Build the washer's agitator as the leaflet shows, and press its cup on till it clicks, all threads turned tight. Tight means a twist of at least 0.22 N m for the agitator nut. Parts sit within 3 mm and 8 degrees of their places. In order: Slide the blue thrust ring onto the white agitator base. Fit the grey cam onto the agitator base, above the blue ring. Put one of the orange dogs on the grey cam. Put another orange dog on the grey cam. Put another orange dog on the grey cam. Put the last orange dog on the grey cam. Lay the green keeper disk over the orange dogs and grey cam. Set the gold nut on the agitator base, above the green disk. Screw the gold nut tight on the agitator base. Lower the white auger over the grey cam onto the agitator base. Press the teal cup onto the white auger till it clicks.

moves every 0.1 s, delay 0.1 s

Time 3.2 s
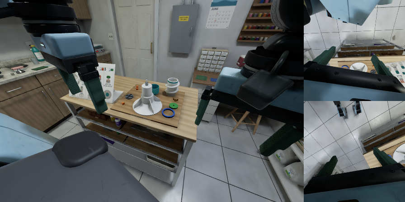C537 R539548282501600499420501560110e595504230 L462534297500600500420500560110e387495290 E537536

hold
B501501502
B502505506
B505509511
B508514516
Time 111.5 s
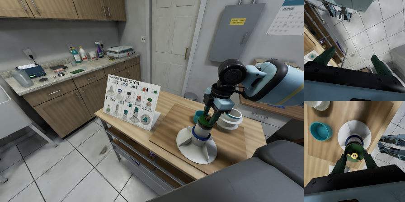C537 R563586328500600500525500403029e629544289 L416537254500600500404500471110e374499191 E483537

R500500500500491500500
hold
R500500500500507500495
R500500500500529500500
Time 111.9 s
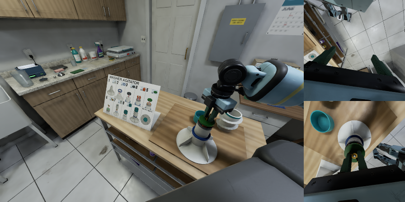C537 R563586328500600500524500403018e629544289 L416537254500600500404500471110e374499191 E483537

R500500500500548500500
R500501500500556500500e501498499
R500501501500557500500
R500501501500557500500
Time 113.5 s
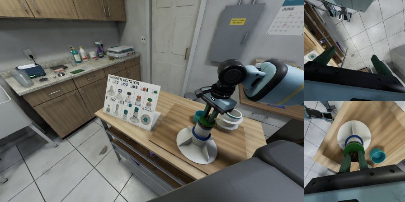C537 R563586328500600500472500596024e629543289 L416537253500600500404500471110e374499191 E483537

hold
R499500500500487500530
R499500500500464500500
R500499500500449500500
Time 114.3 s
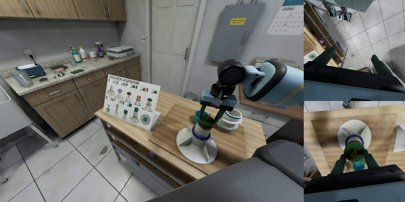C537 R562586328500600500400500509054e629543290 L416537254500600500404500471110e374499191 E483537

R501501499500443499500
R500500500500443500500
R500500500500443500500
R500500500500443500500e500498500
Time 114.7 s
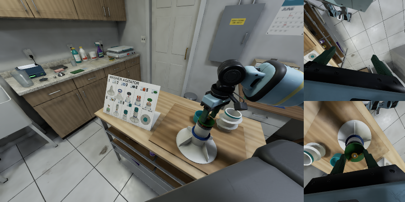C537 R563586328500600500428500431054e629545290 L416537254500600500404500471110e374499191 E483537

R500500500500443499500
R500500500501443500496
R500500500500443500500
R500500500500445499464
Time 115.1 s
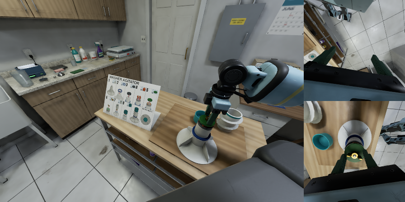C537 R563586327500600500494500400050e629544289 L416537253500600500404500471110e374499191 E483537

R500500500500462499500
R500500500500485500500
hold
R500500500
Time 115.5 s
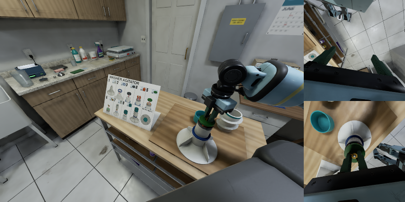C537 R563586327500600500528500404019e629545289 L416537253500600500404500471110e374499191 E483537

R500500500500517500500e499496500
R500500500500539500495
R500500500500550501500
R500500500500550501500
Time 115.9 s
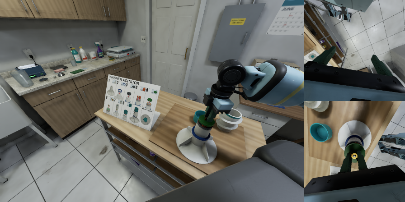C537 R563586328500600500481500402018e629544289 L416537254500600500404500471110e374499191 E483537

R500500501500534500500
R500500501500514500500
hold
hold
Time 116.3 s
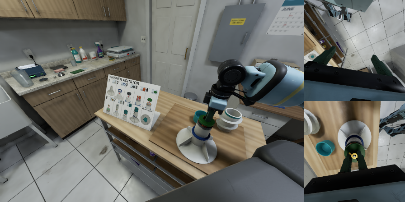C537 R563586328500600500452500412018e629544289 L416537254500600500404500471110e374499191 E483537

R500501501500510500490
R500502501500519500500
R500502501500520500500
R500502501500517500500
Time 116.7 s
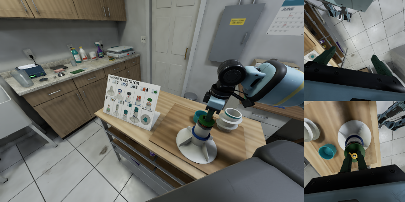C537 R562586328500600500435500424018e629544290 L416537254500600500404500471110e374499191 E483537

R500502501500513500500
R500502501500509500500
R500502501500506500500
hold
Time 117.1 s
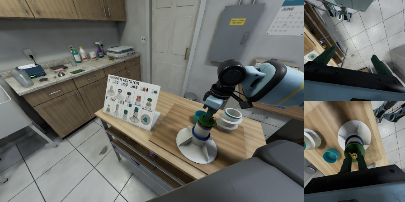C537 R562586328500600500425500433018e629544290 L416537254500600500404500471110e374499191 E483537

hold
R500501501500501500532
hold
hold
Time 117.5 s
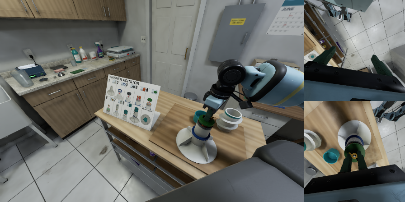C537 R562586328500600500425500434032e629544290 L416537254500600500404500471110e374499191 E483537

R500500500
R500499500501500500500
hold
hold
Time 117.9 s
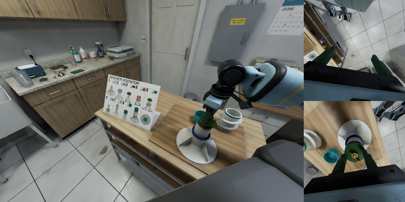C537 R562586328500600501425500434050e629544290 L416537254500600500404500471110e374499191 E483537

hold
R500488500
R503475501499501500503e499491501
R514469505499504499500e502491497
R526472510498510499509e502493495
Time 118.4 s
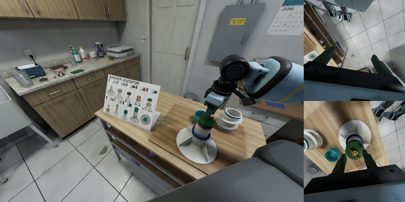C537 R564579328500600500424500435053e629542289 L416537253500600500404500471110e374499191 E483537

R530487511494526497500
R529503511490541496509
R535514514488547496500
R542517517488548498510
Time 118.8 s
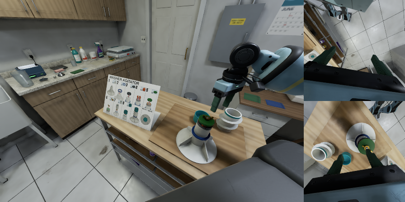C537 R576575333502599489403499475070e630542288 L416537254500600500404500471110e374499191 E483537

R546519518488548500500
R546519519488548502509
R544519521489548505500
R543518522491548507509
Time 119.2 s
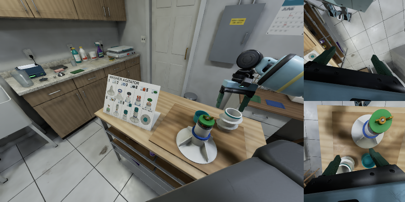C537 R596583342486595473411500546089e632546285 L416537254500600500404500471110e374499191 E483537

R543518523492548508500
R542518524494546509505
R533515520497538508500
R522512514498528506500
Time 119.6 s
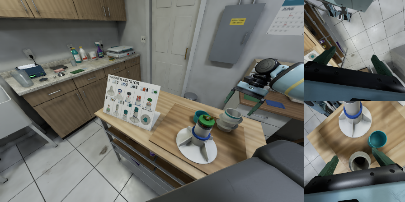C537 R614591351458589482462500593103e633548283 L416537254500600500404500471110e374499191 E483537

R512515509500515503500
R506518505
R502512502
R500504501500500500500
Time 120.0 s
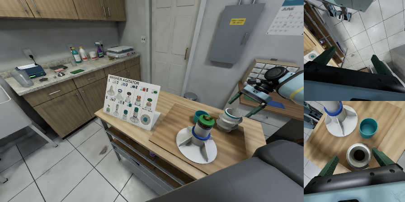C537 R619597355451587490481500598103e633549283 L416537254500600500404500471110e374499191 E483537

hold
hold
R500507503
R500513507
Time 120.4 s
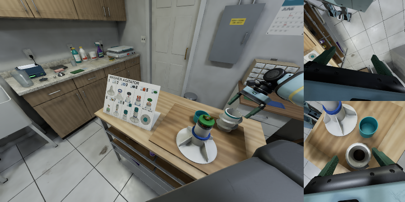C537 R619599355451587491481500598103e633549284 L416537254500600500404500471110e374499191 E483537

R500516506
R500516504
R500514501
R500512500
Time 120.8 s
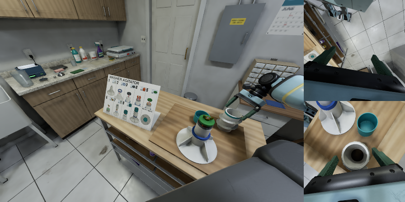C537 R619606357451587490481500598103e631551286 L416537254500600500404500471110e374499191 E483537

R500507500
hold
hold
R500500500500500500471
hold
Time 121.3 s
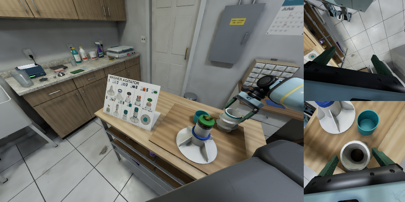C537 R619607357451587490481500598102e631551286 L416537254500600500404500471110e374499191 E483537

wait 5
R500500500500500500490
hold
hold
hold
hold
R500488500
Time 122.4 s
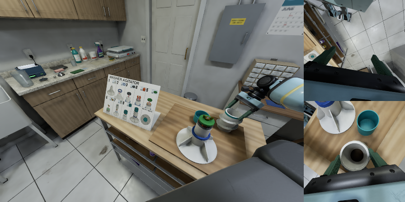C537 R619607357451587490481500598081e631551286 L416537254500600500404500471110e374499191 E483537

R500473500
R500456500
R500444499
R498437499
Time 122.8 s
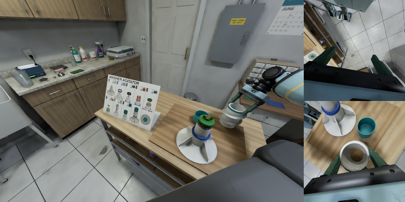C537 R619587357452587491481500598081e631548286 L416537254500600500404500471110e374499191 E483537

R494436498
R484440493
R472446487
R460456480e507491487
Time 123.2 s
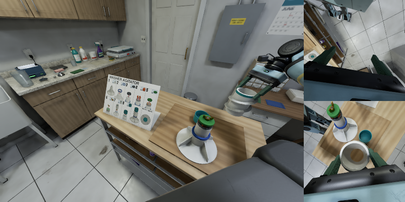C537 R610562353452587491481500598081e631543286 L416537254500600500404500471110e374499191 E483537

R452466475e508495486
R447473473
R446476473
R445476473
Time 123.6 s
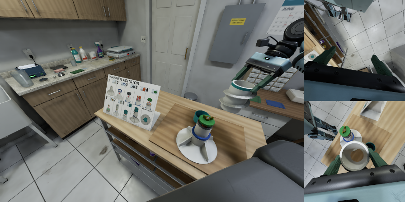C537 R591551342452587491481500598081e633541282 L416537253500600500404500471110e374499191 E483537

R445476473
R449478475
R454482478
R463494482
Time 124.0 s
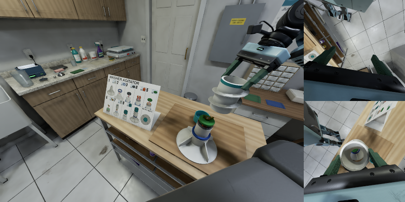C537 R567542330452587491481500598081e632539285 L416537253500600500404500471110e374499191 E483537

R473506487
R484516493
R494519498
R499513500
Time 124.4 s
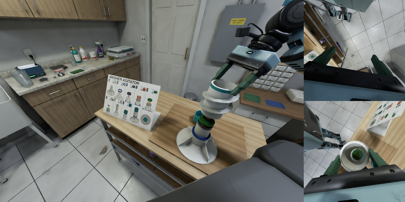C537 R561548328452587490481500598081e632540284 L416537253500600500404500471110e374499191 E483537

R500504500
hold
hold
R500508500
R500517500
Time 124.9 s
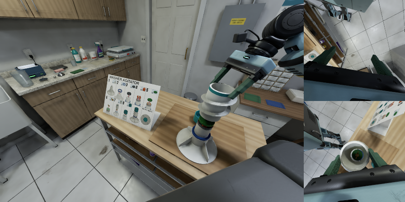C537 R561550328452587490481500598081e633541283 L416537253500600500404500471110e374499191 E483537

R501522500
R501523500
R500527500
R500531500
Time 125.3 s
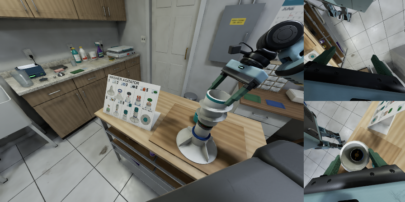C537 R561561328451587490481500598081e635544279 L416537253500600500404500471110e374499191 E483537

R500534500
R501534500
R501529500
R500523500
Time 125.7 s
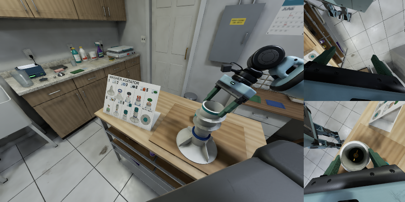C537 R561575327451587490481500598081e637547275 L416537253500600500404500471110e374499191 E483537

R500516500
R500511500
R500505500
hold
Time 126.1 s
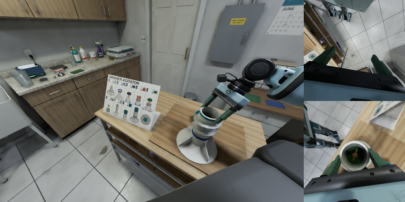C537 R561579328451587490481500598081e637547275 L416537254500600500404500471110e374499191 E483537

hold
hold
R500500501
hold
hold
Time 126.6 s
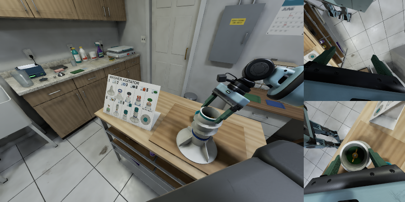C537 R561579328451587490481500598081e637547275 L416537253500600500404500471110e374499191 E483537

hold
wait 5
R500500500500500500514
hold
hold
